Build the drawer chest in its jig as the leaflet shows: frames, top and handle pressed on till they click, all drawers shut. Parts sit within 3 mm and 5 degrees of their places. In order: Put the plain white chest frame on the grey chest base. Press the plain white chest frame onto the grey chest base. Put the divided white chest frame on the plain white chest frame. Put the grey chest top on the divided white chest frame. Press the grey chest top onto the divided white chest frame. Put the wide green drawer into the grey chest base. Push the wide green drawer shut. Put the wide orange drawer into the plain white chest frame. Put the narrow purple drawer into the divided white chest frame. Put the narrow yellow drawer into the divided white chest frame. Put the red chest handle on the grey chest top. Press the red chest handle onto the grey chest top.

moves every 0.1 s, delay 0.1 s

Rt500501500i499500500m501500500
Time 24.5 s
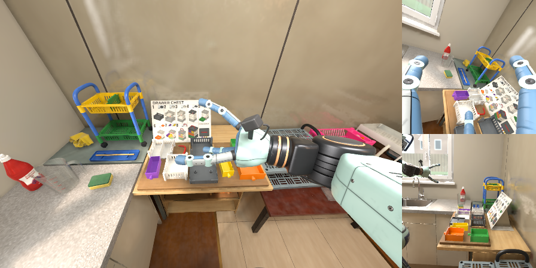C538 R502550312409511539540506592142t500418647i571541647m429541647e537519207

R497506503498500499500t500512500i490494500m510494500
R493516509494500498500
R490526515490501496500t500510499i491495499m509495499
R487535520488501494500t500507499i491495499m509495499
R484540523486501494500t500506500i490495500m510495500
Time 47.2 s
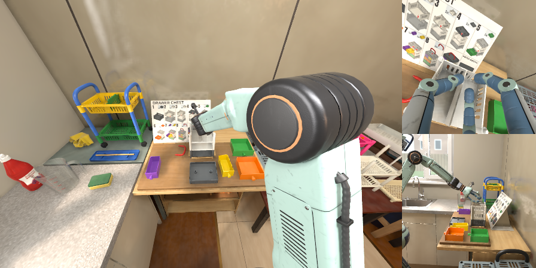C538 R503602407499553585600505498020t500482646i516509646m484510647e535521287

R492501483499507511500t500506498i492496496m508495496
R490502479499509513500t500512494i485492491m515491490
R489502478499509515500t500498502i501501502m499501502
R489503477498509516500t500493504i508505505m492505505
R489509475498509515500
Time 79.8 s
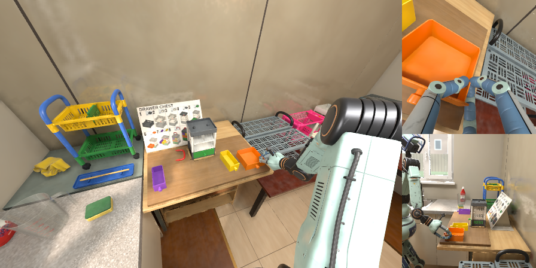C538 R593648385475557578595500531000t500492646i506505645m496505646e581536304

R500483500t500533474i465478463m534478461
R500478500t500534474i464478462m534477460
R500479500t500534473i464478461m535477459
R500485500t500534472i463477459m535476457
R500494500t500535472i463477458m535476456
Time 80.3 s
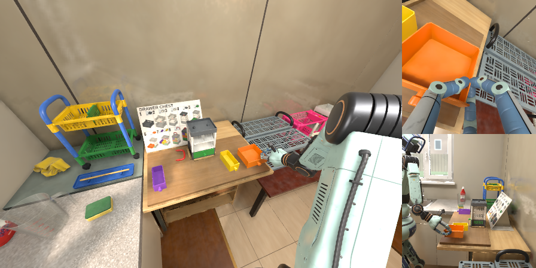C538 R593640385475557578595500531000t500493646i506505645m497505646e578531299

Rt500535471i463477457m536476455
Ri462477457
Rm536476454
R496495499
R489485497
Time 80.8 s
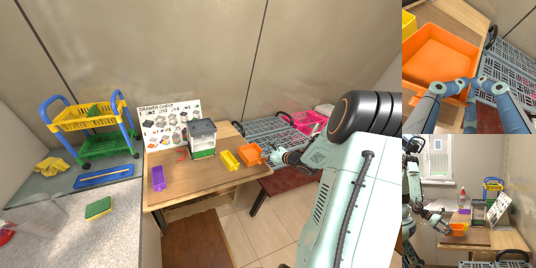C538 R592638385475557578595500531000t500493646i506505645m497505646e577530298

R480475495500500501500
R471468493
R465468491500500501500
R459473490
R454482489500500502500
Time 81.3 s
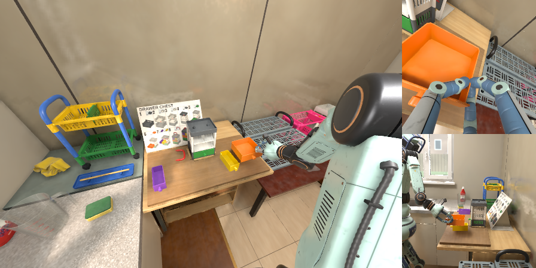C538 R573622380475557578595501530000t500493646i506505645m497505646e564519285

R451492489m536475454
R449501488500500502500
R450506488
R449509488499501502500
R449509488
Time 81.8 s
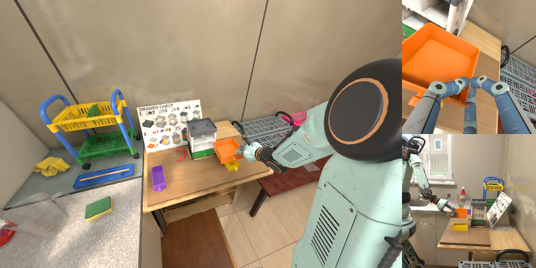C538 R546624374475557578596504528000t500493646i506505645m497505646e553515278

R454509489500500501500
R459509491500500502500t500535472
R469509496m536475453
R481510504
R491508507
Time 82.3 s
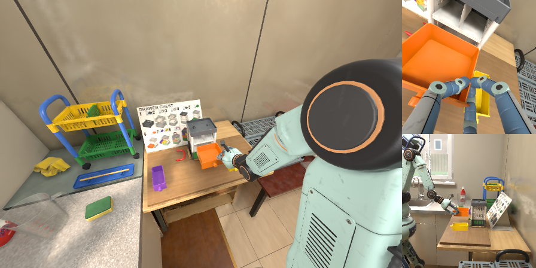C538 R529628372474557578596505528000t500493646i506505645m497505646e547516281

hold
R500501500
hold
hold
R499499505
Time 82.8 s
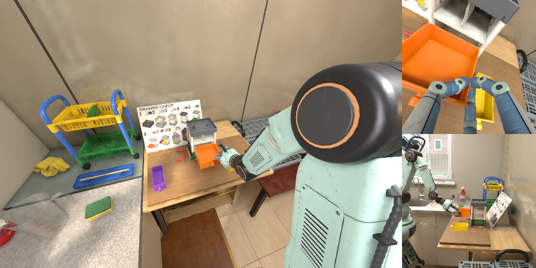C538 R529629372474557578596505528000t500493646i506505645m497505646e547517282

R498499510
R497500512
R497500513
R495500518
R493500523m536475452
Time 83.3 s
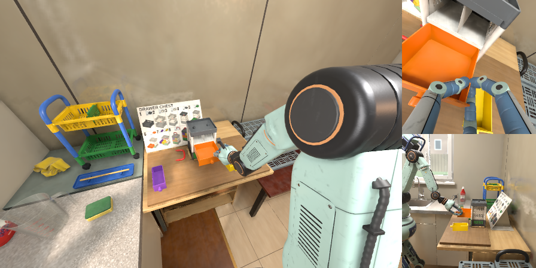C538 R527629380474557578596505528000t500493646i506505645m497505646e546519286

R492500526
R491500527
R492500523
R494500517
R497500508
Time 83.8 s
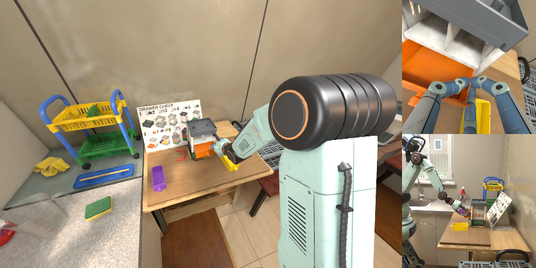C538 R523630392474557578596505528000t500493646i506505645m497505645e544523293

hold
R500500500
hold
Rt500527481i469481470m531479466
Rt500510495i488492492m512491491
R500501500t500499500i501500500m499500500
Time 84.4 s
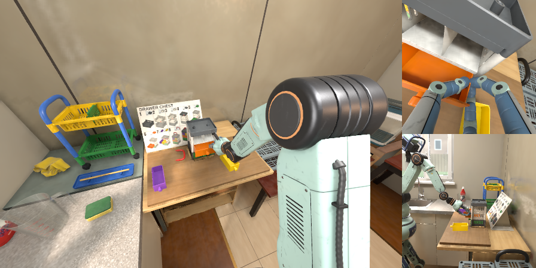C538 R522630393474557578596505528000t500492646i506505645m496506646e544523293

Rt500497500i502502500m498501500
Rt500496499i504502499m496502499
Rt500495499i503501500m494502500
R500498499t500495500i503501501m492501500
R501490499t500497501i503500502m494500501
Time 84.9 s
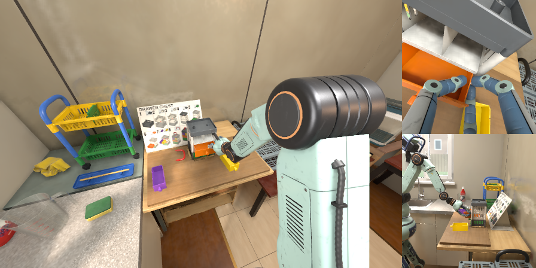C538 R522629393474557578596506528013t500485646i511508646m488508646e544523293

R501479498i502500501
R502468493
R503462486i501500500
R502467479
R498481474
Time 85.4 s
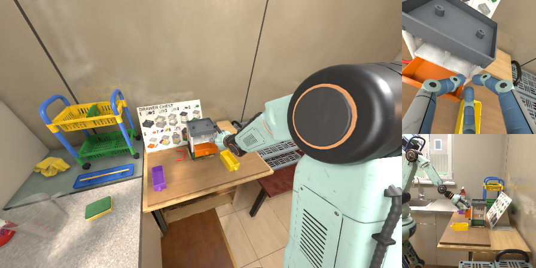C538 R523614387474556578596506528015t500484647i513507647m487508646e546516278

R490506473
R485528475
R484537477
R484537478
R486533479
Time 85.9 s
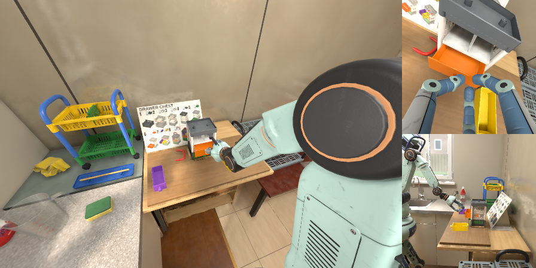C538 R516628372474557578596505528015t500484647i513507647m487508646e543516280

R489526483
R492520491
R494514499
R497507502
hold
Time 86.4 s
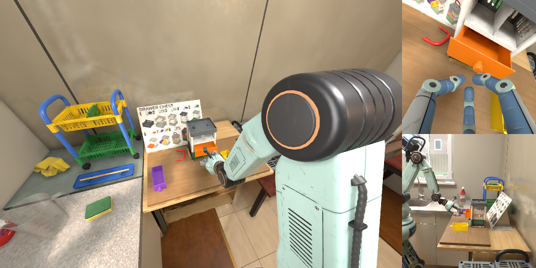C538 R513636369474557578596505528015t500484647i513507647m487508646e539520287

hold
R497500508
R494500517
R492500523
R492499524
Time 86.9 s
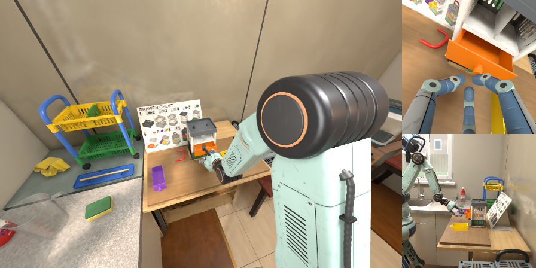C538 R510636377474557578596505528015t500484647i513507647m487508646e538522290

R494500520
R495500515
R497499508
hold
R500500500
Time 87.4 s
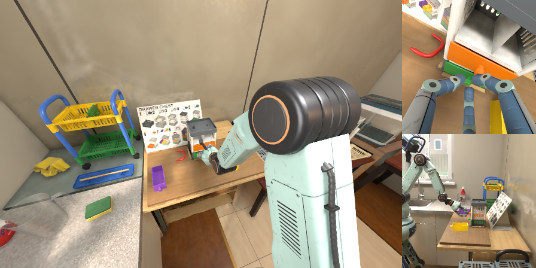C538 R508636382474557578596505528015t500484647i513507646m487508646e537524293

hold
R500500498t500497499i503502500m497502500
R498500490
R493501481
R478501476500499500500t500499500
R462502474500498499500
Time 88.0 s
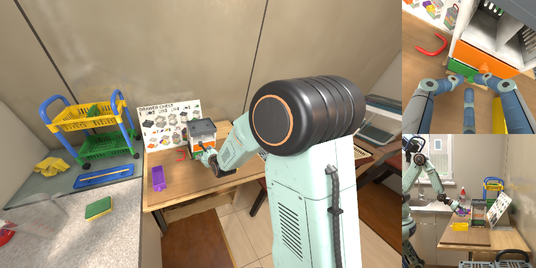C538 R505636376474557578596505528021t500481646i516509646m484510646e535523290

R456502475
R455503474500498499500
R455502474500498499500
R454502473500498498500
R454502473500498498500
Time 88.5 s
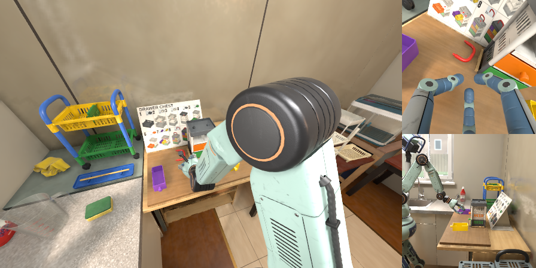C538 R479637360473557578595502531022t500481646i516509646m484510647e524523285

R455502475500498499500
R460502478500498499500
R466502481500498500500
R475501485500498500500
R483500490
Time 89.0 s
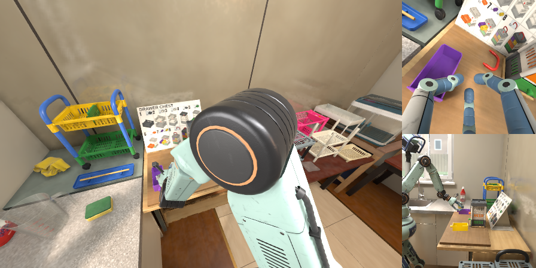C538 R459638349472557577594500534022t500481646i516509646m484510647e514526281

R492500495
R497500498
hold
hold
R501507503500500499500
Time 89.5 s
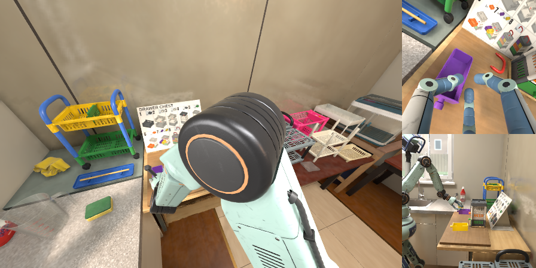C538 R457638348471557577594500535022t500481646i516509646m484510647e512526280

R502514504
R501518503
R500519501
R500516500501500500500
R501512500
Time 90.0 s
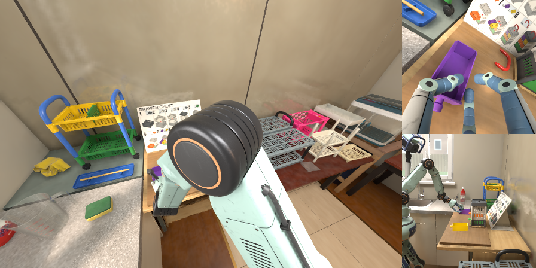C538 R457647349472557577594499535022t500481646i516509646m484510647e507531285

R501507500
hold
hold
Rt500504500i496498500m504497500
hold
Rt500504500i496497500m504497500
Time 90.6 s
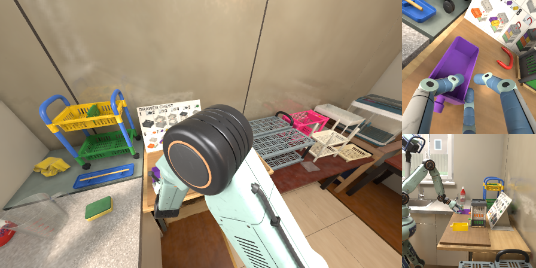C538 R458649349472557577594499535016t500484646i514508647m486508647e506532286

Rt500504500i496497500m505497500
Rt500504500i496497500
Rt500504500i495498500m505498500
Rt500504501i495498500m505497500
Rt500499500i499500500m505497500
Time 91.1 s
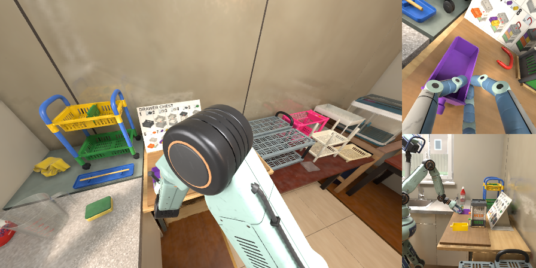C538 R458649349472557577594499535005t500489648i508505647m492505648e506532286

Rt500507497i492494495m509494495
Rt500521486i475484479m525485478
Rt500533476i463478461m536478460
Rt500535471i461477454m538477453
R500498500t500534472i462478455m537478455
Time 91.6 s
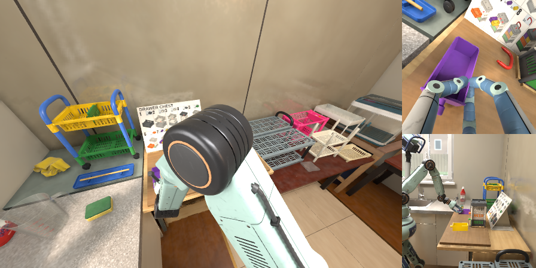C538 R458649349472557577594499535000t500491645i505503645m496504645e506532286

R500489500t500534473i462478456
R500480500
R500478500
R500481500
R499490500
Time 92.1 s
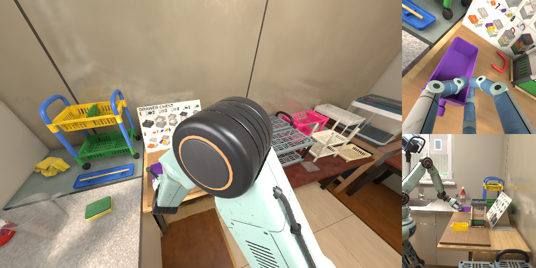C538 R458639349472557577594499535000t500491645i505504645m496504645e511527282

hold
hold
hold
R512494503
R525488507500501500500
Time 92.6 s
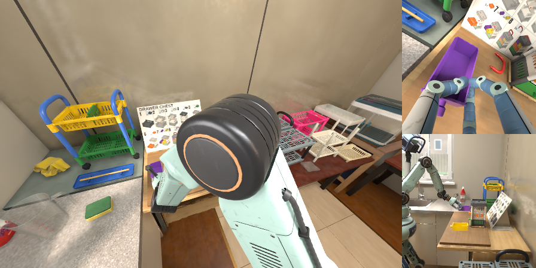C538 R461637350472557577594499535000t500491645i505504645m496504645e514526281

R537483511500502501500
R544480513500502501500
R548478514500502500500
R548478514500502500500
R548478514500503500500
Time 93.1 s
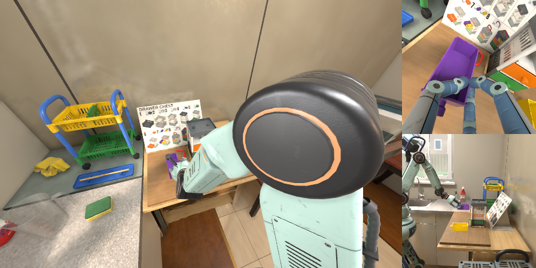C538 R483627356474557578595500532000t500491645i505504645m496504645e531517276

R549478514
R549478514501502500500
R548479514501503500500
R543481513500503500500
R536485513500502500500
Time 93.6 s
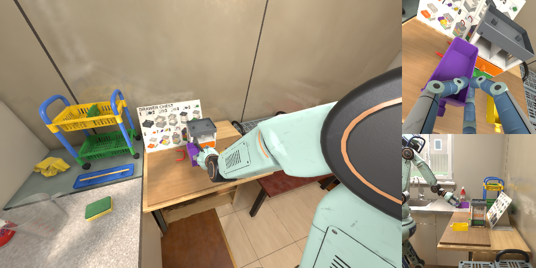C538 R510615364476556579596501528000t500491645i505504645m496504645e545512265

R523494514
R510502513500501500500
R503504509
hold
hold
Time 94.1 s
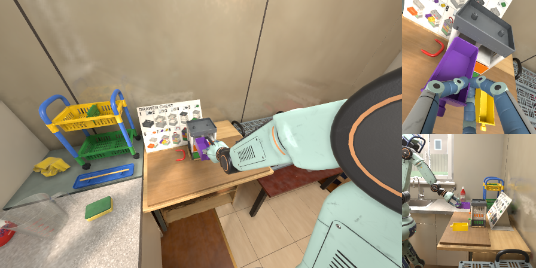C538 R515615369477556579596501527000t500491645i505504645m496504645e546512266

hold
R497500505500501500500
R495500509
R495500511
R496499512
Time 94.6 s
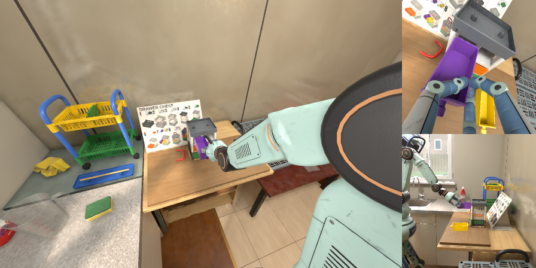C538 R513615372478556580597501526000t500491645i505504645m496504645e545513269

R495500517
R493500523
R491500527
R491500527
R493500521
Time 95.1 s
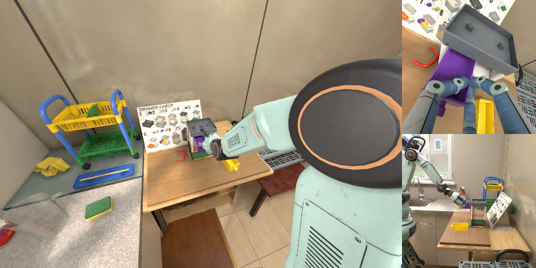C538 R509615386478557579597501526000t500491645i505504645m496504645e542516278

R495500515
R498500508
hold
hold
hold
R499501500t500518488i477486481m523486481
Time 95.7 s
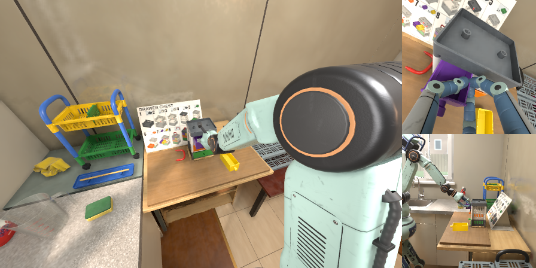C538 R508615389478556580597501526000t500491645i505504645m496504645e541517281

Rt500499500i499500500m501500500
R500501500t500498500i501501500m498501500
Rt500497500i503502500m497502500
Rt500498499
R500498500
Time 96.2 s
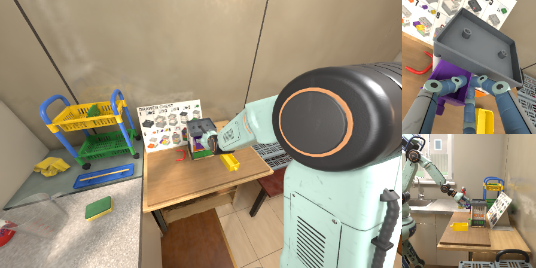C538 R508616389478556580597501526006t500487645i508506646m493506646e541517281

R500489499
R501478497t500500501i503501500m496502500
R503468490t500499501i504502500m495502500
R505466482t500499501i504502501
R502483474m497500501
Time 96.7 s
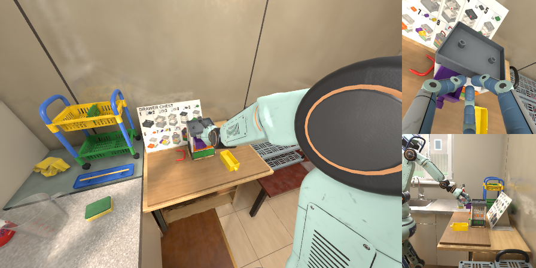C538 R509603384478556580597501526012t500486646i512507646m488508646e544513270

R498506469t500499501
R495524470
R493534474
R493533478
R494529482
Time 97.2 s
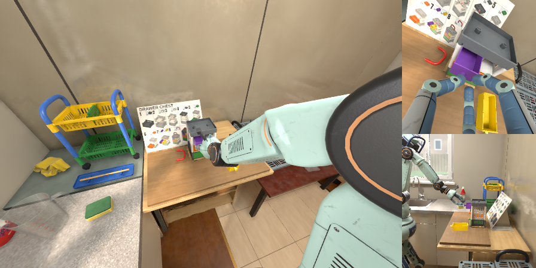C538 R506616368478556580597501526015t500485647i513508646m487507647e544513268

R495521491
R496515498
R498508501
hold
hold
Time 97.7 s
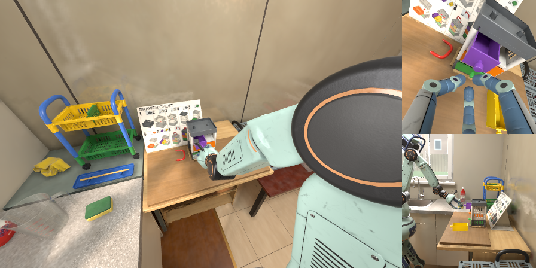C538 R505622367478556580597501526015t500485647i513508646m487507647e541514273

hold
R497500508
R494500517
R493500523
R492499524
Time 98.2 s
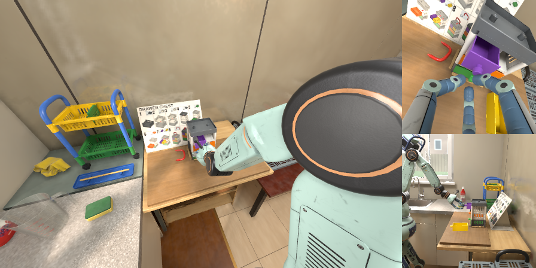C538 R503622374478557580597501526015t500485647i513508646m487507647e539516277

R493500521
R495500515
R498499507
hold
hold
